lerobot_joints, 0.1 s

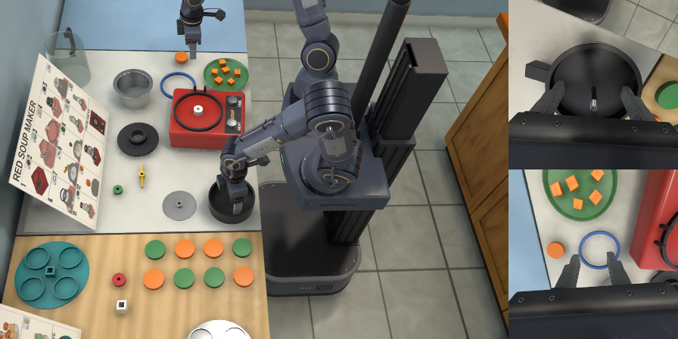R joints 19 22 25 96 -31 68 13, 461 -260 1012, 0 0 -100, -8 100 0, 41. L joints -16 20 -18 127 -24 36 34, 347 219 902, 0 0 -100, -26 97 0, 87. Torso joints 520. Base. Camera 442 945 2168, -11 -54 -83, -99 6 9
{"right_j1.pos": 18.6, "right_j2.pos": 22.2, "right_j3.pos": 24.6, "right_j4.pos": 96.1, "right_j5.pos": -31.4, "right_j6.pos": 68.3, "right_j7.pos": 12.7, "right_grip.pos": 37, "left_j1.pos": -15.6, "left_j2.pos": 20.5, "left_j3.pos": -17.5, "left_j4.pos": 126.9, "left_j5.pos": -24.1, "left_j6.pos": 35.8, "left_j7.pos": 33.9, "left_grip.pos": 79, "t1.pos": 519.9, "forward.pos": 0.0, "left.pos": 0.0, "turn_left.pos": 0.0}

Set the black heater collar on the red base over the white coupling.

{"right_j1.pos": 18.6, "right_j2.pos": 22.2, "right_j3.pos": 24.6, "right_j4.pos": 96.1, "right_j5.pos": -31.4, "right_j6.pos": 68.3, "right_j7.pos": 12.7, "right_grip.pos": 37, "left_j1.pos": -15.7, "left_j2.pos": 20.4, "left_j3.pos": -17.5, "left_j4.pos": 126.9, "left_j5.pos": -24.1, "left_j6.pos": 35.8, "left_j7.pos": 33.9, "left_grip.pos": 96, "t1.pos": 520.0, "forward.pos": 0.0, "left.pos": 0.0, "turn_left.pos": 0.0}
